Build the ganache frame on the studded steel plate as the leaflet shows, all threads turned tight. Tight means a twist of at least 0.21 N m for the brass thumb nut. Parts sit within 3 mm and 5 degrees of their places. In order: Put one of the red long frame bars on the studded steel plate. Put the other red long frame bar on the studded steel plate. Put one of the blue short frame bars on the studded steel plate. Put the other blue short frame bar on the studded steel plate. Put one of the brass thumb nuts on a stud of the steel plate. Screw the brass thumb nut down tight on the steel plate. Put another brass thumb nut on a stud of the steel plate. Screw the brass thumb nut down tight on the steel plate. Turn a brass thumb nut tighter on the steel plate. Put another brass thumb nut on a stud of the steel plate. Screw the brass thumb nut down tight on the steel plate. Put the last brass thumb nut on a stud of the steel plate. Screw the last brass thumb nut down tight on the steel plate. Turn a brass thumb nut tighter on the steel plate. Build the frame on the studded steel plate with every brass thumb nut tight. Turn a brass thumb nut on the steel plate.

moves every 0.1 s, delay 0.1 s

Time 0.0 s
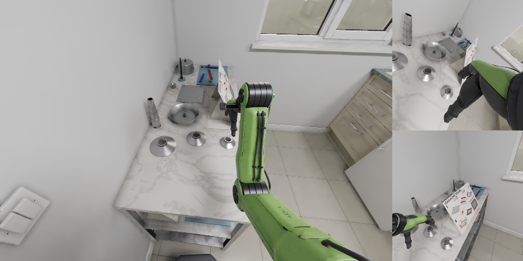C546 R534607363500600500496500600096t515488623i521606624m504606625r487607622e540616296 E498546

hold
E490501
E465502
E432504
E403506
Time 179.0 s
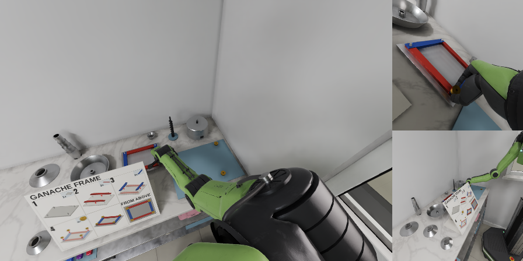C549 R445701367500600500440500580013t516527624i515567626m507544570r490541563e504627296 E462548

Rt491498500i508501500
Rt484503500i514496500
Rt483508500i516493500
Rt490509500i510492500
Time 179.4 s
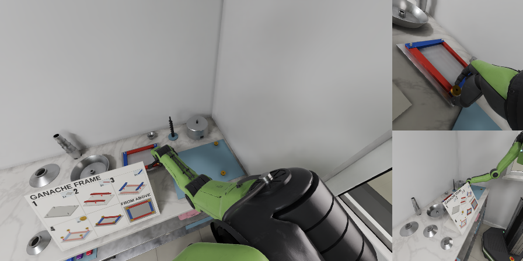C549 R445701367500600500440500580018t508524624i522569626m507544570r490541563e504627296 E462548

Rt500511499i502490499
Rt508512498i495488497
Rt510512498i492487496
Rt511507499i494491497
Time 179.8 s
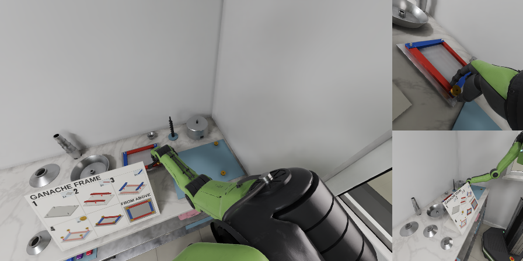C549 R445701367500600500440500580002t500535624i531559625m507544570r490541563e504627296 E462548

Ri494492497
Rt511507499i494492497
R500500500t512508498i493492497
Rt513509497i493491496
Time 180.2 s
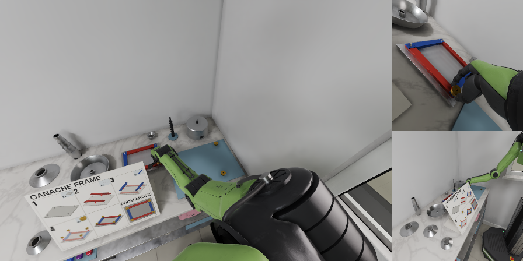C549 R445701367500600500440500580005t503533624i527561626m507544570r490541563e504627296 E462548

Rt513510496i493490496
Rt512511496i494489496
Rt510512496i495488496
Rt508513496
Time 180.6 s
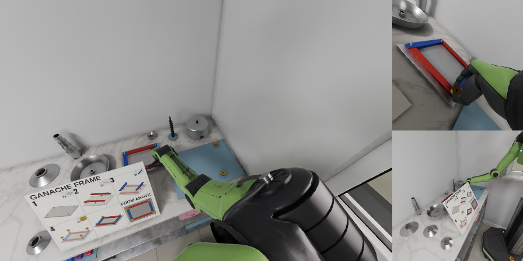C549 R445701367500600500440500580011t512529624i519565626m507544570r490541563e504627296 E462548

Rt503498500i498502500
Rt501495500i499505500
hold
Rt494497500i505502500
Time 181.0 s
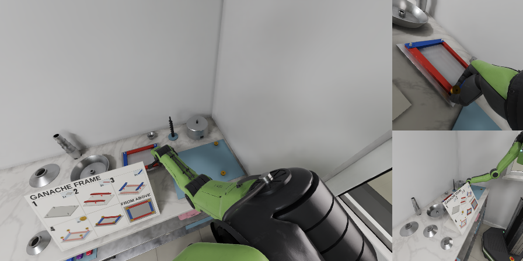C549 R445701367500600500440500580014t517527624i515568626m507544570r490541563e504627296 E462548

Rt487501500i512498500
Rt483506500i516494500
Rt487509500i513492500
Rt495510499i505491499
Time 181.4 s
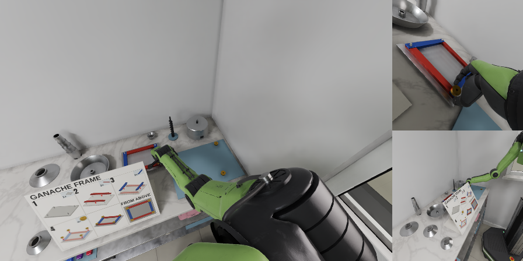C549 R445701367500600500440500580015t505526624i526568626m507544570r490541563e504627296 E462548

Rt504512499i497489498
Rt509513499i493487497
Rt511508500i494491498
Rt511507499
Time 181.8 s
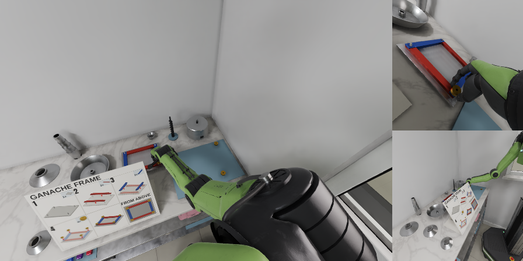C549 R445701367500600500440500580002t501535624i530559625m507544570r490541563e504627296 E462548

Ri494492497
Rt511508497i493492496
Rt512508497i492492496
Rt513509497i493491496
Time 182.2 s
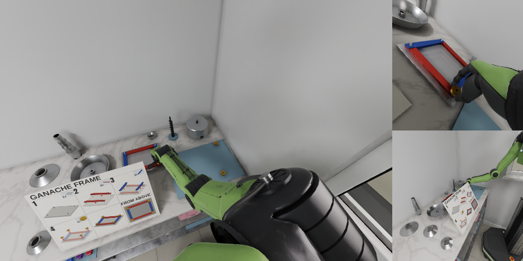C549 R445701367500600500440500580005t504532624i526561626m507544570r490541563e504627296 E462548

Rt513511496i494490496
Rt511512496i495489496
Rt510513496
Rt504499500i497501500
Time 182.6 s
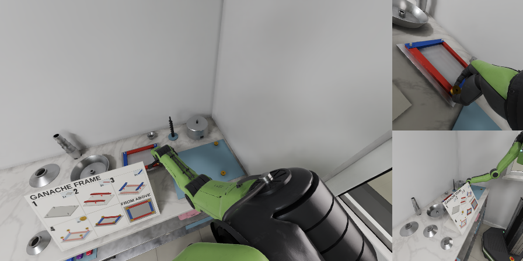C549 R445701367500600500440500580011t513529624i518566626m507544570r490541563e504627296 E462548

Rt502496500i499503500
Rt501495500i499504500
Rt497496500i503503500
Rt489499500i509500500
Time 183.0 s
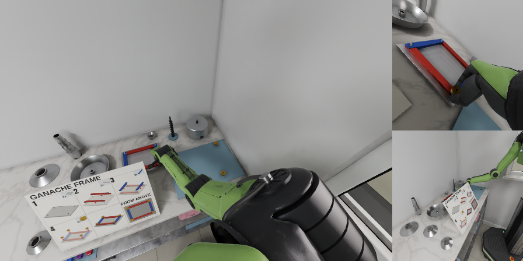C549 R445701367500600500440500580016t517526624i515569626m507544570r490541563e504627296 E462548

Rt484504500i515496500
Rt484508500i515493500
R500500500t491509499i508492499
Rt501511499i500490498
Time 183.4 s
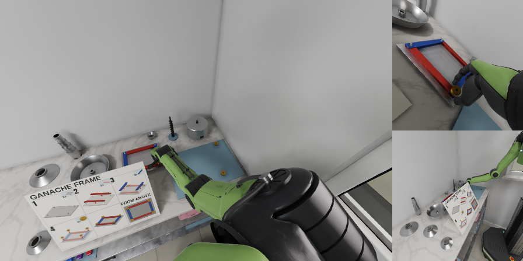C549 R445701367500600500440500580013t502527624i529566626m507544570r490541563e504627296 E462548

Rt508513499i493487497
Rt510512499i493488497
Rt510507500i494492498
Rt511507499
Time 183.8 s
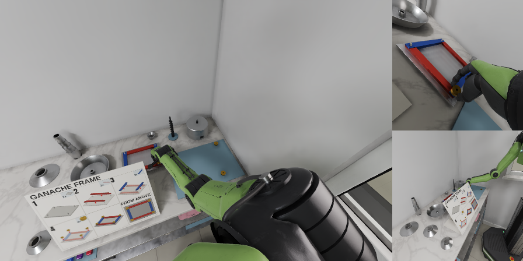C549 R445701367500600500440500580002t501535624i529559625m507544570r490541563e504627296 E462548

Rt512507498i494492497
Rt512508497i493492496
Rt513509497i493491496
Rt512510496i493490496
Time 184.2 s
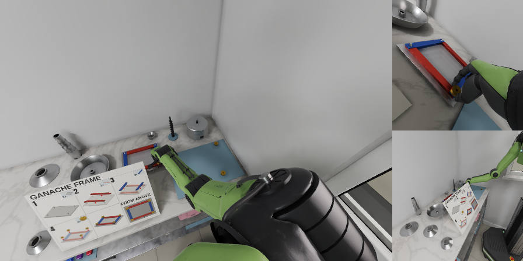C549 R445701367500600500440500580007t505531624i525562626m507544570r490541563e504627296 E462548

Rt511512496i494489496
Rt510513496
Rt508513496i498488497
Rt503498499i498502500
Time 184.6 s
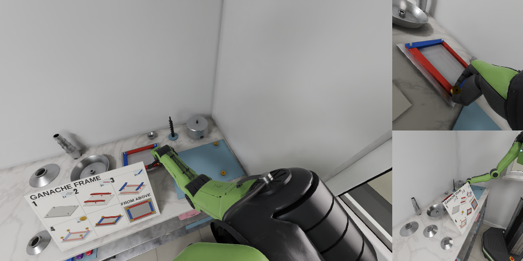C549 R445701367500600500440500580011t514529624i516565626m507544570r490541563e504627296 E462548

Rt502495500i499505500
Rt499495500i501504500
Rt493497500i507502500
Rt485502500i513497500
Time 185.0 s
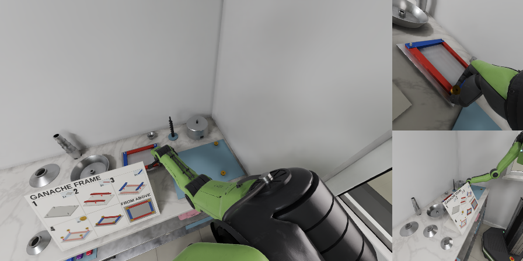C549 R445701367500600500440500580017t517525624i515570626m507544570r490541563e504627296 E462548

Rt483507500i516493500
Rt488509500i511492500
Rt497510500i503491499
Rt506512499i495488497
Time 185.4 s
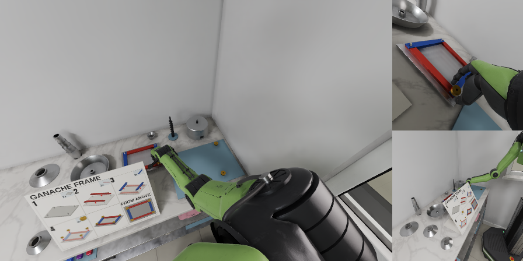C549 R445701367500600500440500580010t500529624i531564626m507544570r490541563e504627296 E462548

Rt510512498i493487496
Rt511507500i494491498
Rt511507500i495492498
Rt510507499i494492497
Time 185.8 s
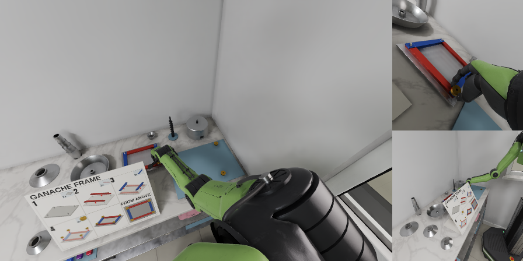C549 R445701367500600500440500580002t501535624i529559625m507544570r490541563e504627296 E462548

Rt510508498
Rt511508497i494492496
Rt511509497i494491496
Rt511509497i494491496
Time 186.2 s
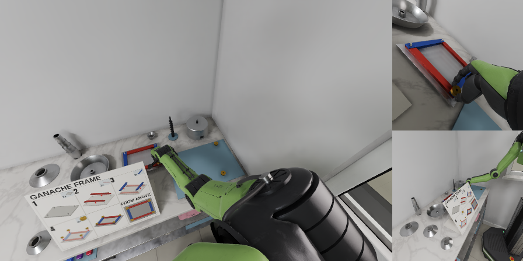C549 R445701367500600500440500580006t504532624i526562626m507544570r490541563e504627296 E462548

Rt510510497
Rt509511497i496489497
Rt502498500i499502500
Rt500496500i500504500
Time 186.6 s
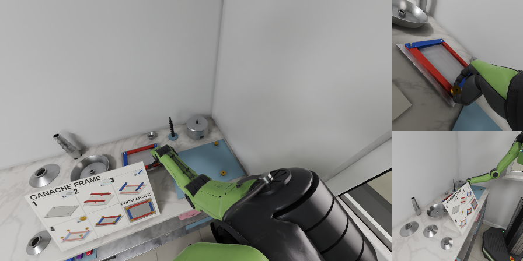C549 R445701367500600500440500580010t510529624i520565626m507544570r490541563e504627296 E462548

Rt499495500i502504500
Rt495498500i504502500
Rt492501500i508499500
Rt489505500i510495500
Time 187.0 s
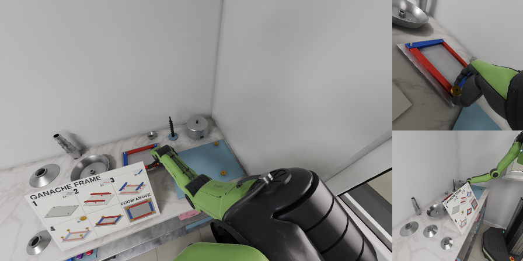C549 R445701367500600500440500580017t509525624i522569626m507544570r490541563e504627296 E462548

Rt491507500i509494500
Rt497508499i503492499
R500500500t505511499i497490498
Rt510513499i493487497
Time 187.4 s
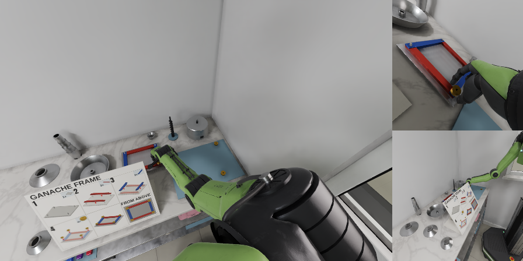C549 R445701367500600500440500580007t498531624i532563626m507544570r490541563e504627296 E462548

Rt511508500i494490498
hold
Ri495492497
hold
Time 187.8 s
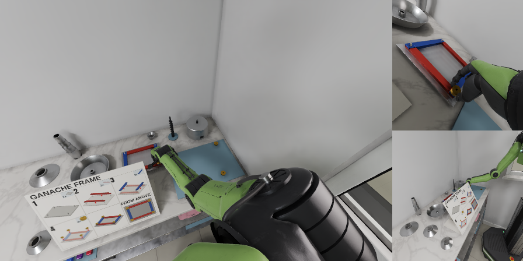C549 R445701368500600500440500580003t502534624i530559626m507544570r490541563e504627296 E462548

Rt509508499
Ri495491497
hold
Ri495491497
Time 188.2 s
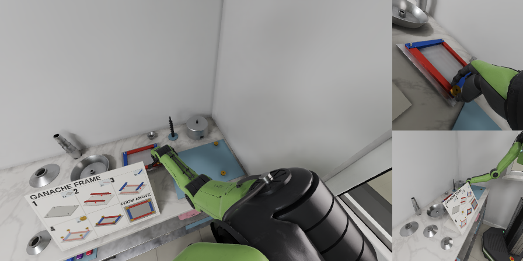C549 R445701367500600500440500580004t503533625i528560626m507544570r490541563e504627296 E462548

Rt509509498i496491497
Rt506511497i496489496
Rt503507498i499494497
Rt497500499i502501499
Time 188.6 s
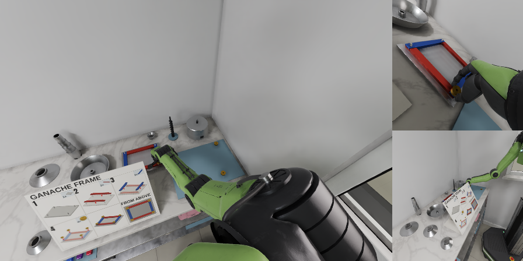C549 R445701367500600500440500580005t504532624i527561626m507544570r490541563e504627296 E462548

Rt496497500i504504500
Rt499495500i500505501
Rt505494500i495507500
Rt512494500i489506500
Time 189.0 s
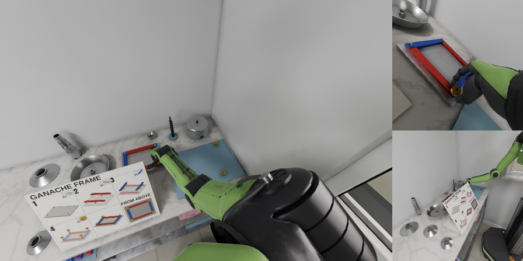C549 R445701367500600500440500580009t500530624i530564626m507544570r490541563e504627296 E462548

Rt513495500i487505500
Rt499501500i501499500
Rt502499501i497500500m500499503r500500502
Rt503499500i497500499m500499504r500499503
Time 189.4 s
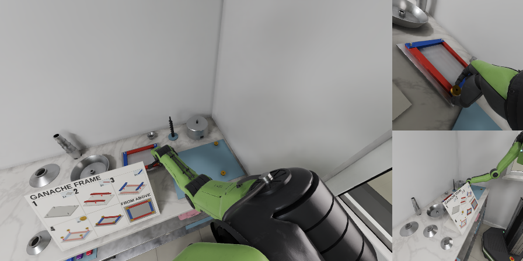C549 R445701367500600500440500580018t512524624i519570626m507544570r490541563e504627296 E462548

Rt506497500
R500493500t503494500i496506500
R500482500i499505500r500500501
R510478504499504499500
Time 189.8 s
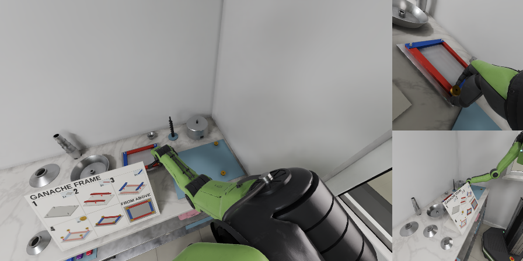C549 R445700367500600500440500580020t515522624i516571625m507543574r490540566e505628295 E462548

R525480510497508498500
R538487515496513498500
R546497518495516497500
R549502519495517497500
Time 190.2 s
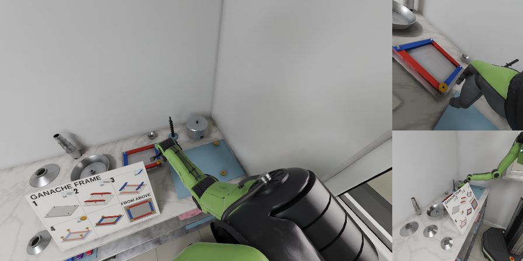C549 R454692371502600497449504586025t515519625i515575625m507543574r490540566e511630296 E462548

R550502519496517497500
R551501518497517497500
R551499518498517497500
R552497518499518497500
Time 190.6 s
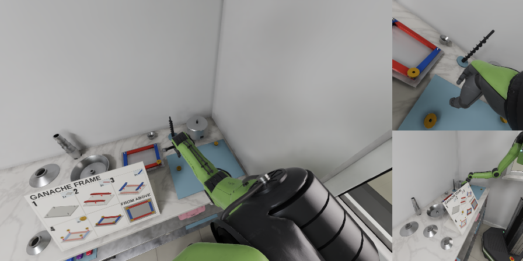C549 R476692379504599490473511596025t515519625i515575625m507543574r490540566e521629300 E462548

R552495518499518497500
R552494517500518497500
R552493516501518497500
R549490517502517498500
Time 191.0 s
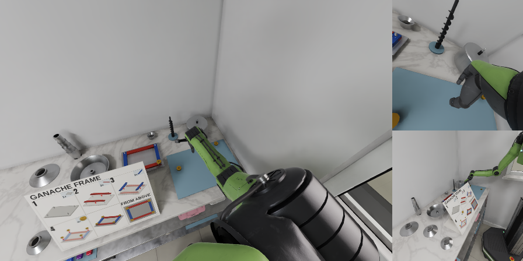C549 R498691386505599487500513599025t515519625i515575625m507543574r490540566e532627305 E462548

R545487519504516499500
R542484519505516500500
R541479520506517500500
R536479520506516501500
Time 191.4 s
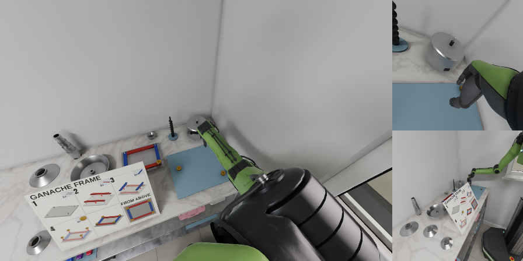C549 R517686394503600491526508596025t515519625i515575625m507543574r490540566e542624309 E462548

R531483519505513501500
R523488515504509501500
R516491512503507501500
R510495507
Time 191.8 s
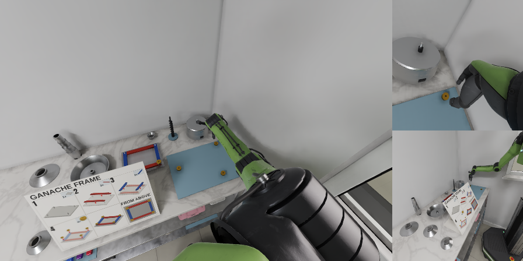C549 R530679403500600498544501590025t515519625i515575625m507543574r490540566e547620313 E462548

R504497502501501500500
hold
R501500499
hold
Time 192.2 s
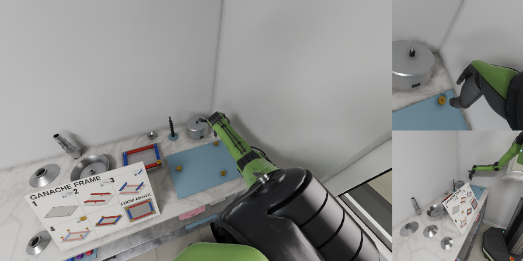C549 R532677405500600500547500588025t515519625i515575625m507543574r490540566e548619314 E462548

R500503500e500503500
R499510500e500510500
R499519500e499517500
R499525500e498521500
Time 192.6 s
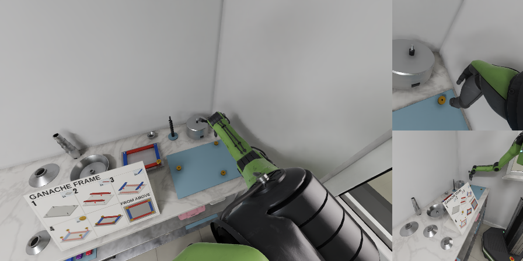C549 R533678405500600500547500588025t515519625i515575625m507543574r490540566e548619314 E462548

R500526500e498522500
R500523500e499522500
R500517500e501521500
R500509500e502515500
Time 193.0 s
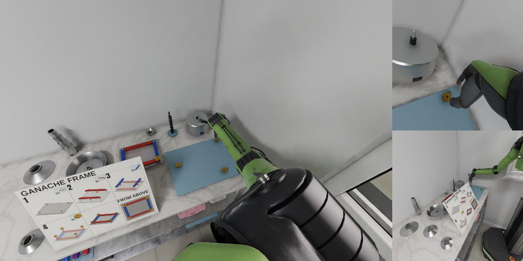C549 R533679405500600500547500588025t515519625i515575625m507543574r490540566e548619314 E462548

hold
hold
R500508499500498500500
R500517498500496500500
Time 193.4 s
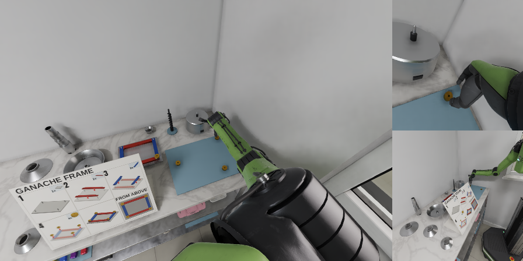C549 R533677405500600500547500588025t515519625i515575625m507543574r490540566e548618314 E462548

R500520498499495500500
R500518499500495500500
R499515500500496500500
R500512499500497500500
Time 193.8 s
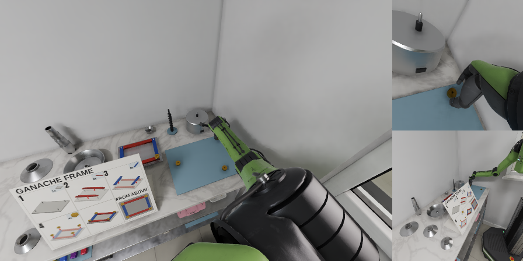C549 R533685404500600500541500591025t515519625i515575625m507543574r490540566e547619313 E462548

R500508500500498500500
R500506500500498500500
hold
hold
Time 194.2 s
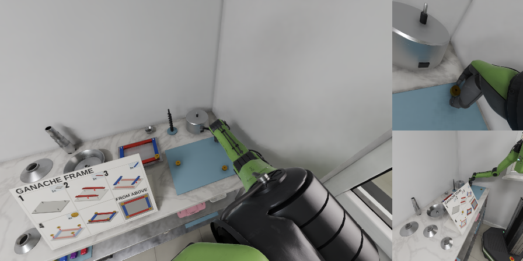C549 R533689404500600499538500593025t515519625i515575625m507543574r490540566e545620313 E462548

hold
hold
Rt501507500i500496500
hold
Ri500496500
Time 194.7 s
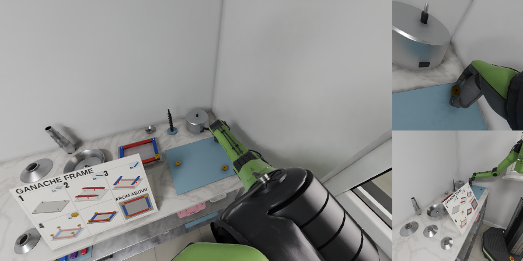C549 R533689404500600500537500593022t515522625i515573625m507543574r490540566e545620313 E462548

Rt500505500i500496500
Rt500505500i500496500
Ri500496500
Rt500505500i500496500
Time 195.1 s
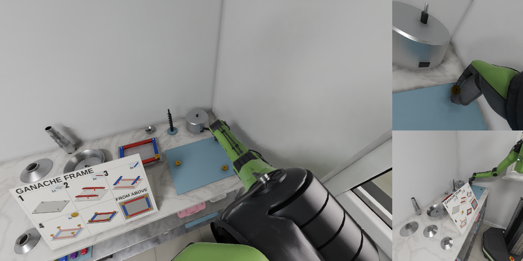C549 R533689404500600500537500593013t515528625i515569625m507543574r490540566e545620313 E462548

Rt500502499i500498499
Rt500507498i501494499m500500499r500500498
Rt500512496i501489497m500500497r500500497
Rt501513496i502488497
Ri501487497m500500497r500500497
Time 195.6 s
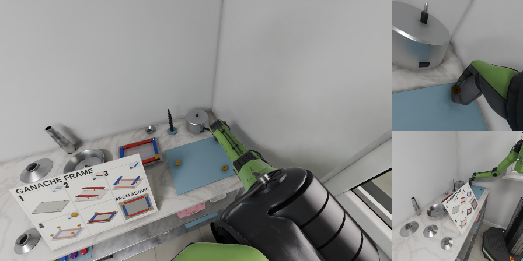C549 R533689404500600500537500593011t515530624i516568625m507543573r490540565e545620313 E462548

Rm500500497r500500497
Rm500500497
Rm500500497r500500497
R500493500500501500500
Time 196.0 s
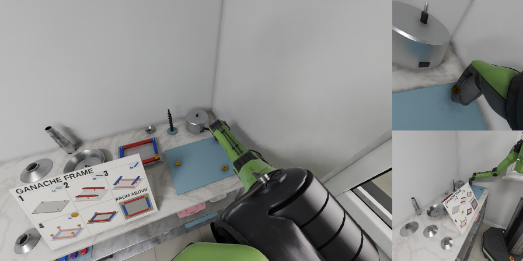C549 R533689404500600500537500593010t515530624i515567625m507543569r490540561e545620313 E462548

R499481500500503499500m500500497r500501497
R498467500498505498500
R496455499496506496500m500500497r500501498
R493449499495506496500
